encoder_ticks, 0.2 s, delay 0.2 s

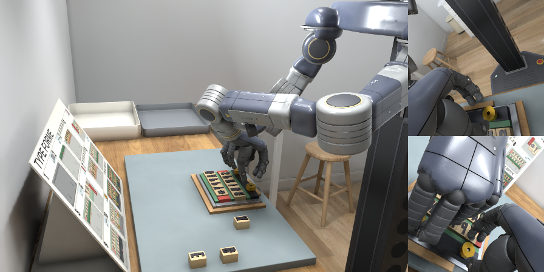R joints 33 26 -85 121 -8 -99 54, 396 -46 79, 7 0 -100, 100 -1 7, 27, tips 9 25 124, 25 65 125, 5 70 126, -10 40 58, -22 40 53. L joints 20 77 -92 72 115 -96 -107, 400 50 91, -2 -1 -100, 94 34 -2, 29, tips 15 -25 124, 24 -69 125, 7 -69 125, -10 -40 66, -22 -39 60. Torso joints 586. Base. Camera 755 859 518, -25 -90 -35, -97 26 3
2421,2339,1084,3420,1954,924,2668,27,9,25,124,25,65,125,5,70,126,-10,40,58,-22,40,53,2270,2925,1007,2866,3352,954,830,29,15,-25,124,24,-69,125,7,-69,125,-10,-40,66,-22,-39,60,586,0,0,2048

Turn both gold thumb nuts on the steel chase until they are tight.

2347,2384,1164,3444,1996,859,2667,30,14,24,125,24,69,126,6,70,125,-10,40,63,-21,39,58,2275,2958,1021,2880,3381,936,849,29,15,-25,124,24,-69,125,7,-70,125,-10,-40,65,-21,-39,59,586,0,0,2048
